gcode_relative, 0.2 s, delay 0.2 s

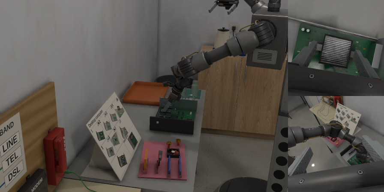R 331 25 668, 26 83 -50, 95 -30 -1, 110. L 590 129 77, 45 11 -88, 24 -97 0, 81. Base. Camera -127 1975 893, 40 -85 -35, -90 -43 1

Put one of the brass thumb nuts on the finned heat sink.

T2 G91 G1 X-13.9 Y32.3 Z12.3 A-3.4 B0.7 C6.7 S65.8
